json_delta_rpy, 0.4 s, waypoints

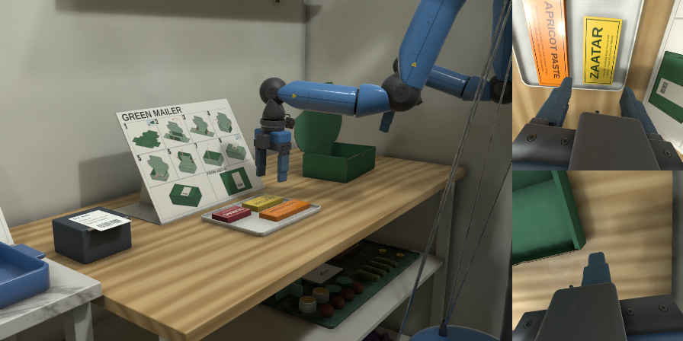R 422 -198 961, 26 1 -97, 1 -100 -1, 0. L 479 396 905, 2 1 -100, 99 -14 2, 69. Base. Camera -331 1520 1255, 59 -77 -24, -79 -61 0

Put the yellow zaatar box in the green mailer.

{"right": {"position": {"x": -6.0, "y": -2.1, "z": 0.0}, "rotation": {"roll": -0.2, "pitch": 0.3, "yaw": -0.1}}, "left": {"position": {"x": 2.8, "y": 32.4, "z": -4.0}, "rotation": {"roll": -0.8, "pitch": 1.6, "yaw": 8.0}}, "base": {"forward": 0.1, "left": -0.2, "turn_left": 0.0}}
